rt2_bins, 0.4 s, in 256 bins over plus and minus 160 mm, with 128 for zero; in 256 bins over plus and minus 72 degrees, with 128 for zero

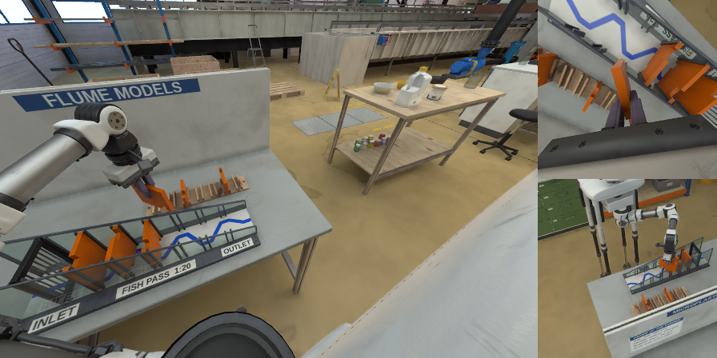R 737 86 208, 1 0 -100, -66 75 -1, 11. Base. Camera 243 -41 591, 65 -36 -67, -49 -87 0

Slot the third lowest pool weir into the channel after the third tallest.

0 89 118 127 129 128 67 255 128 128 128
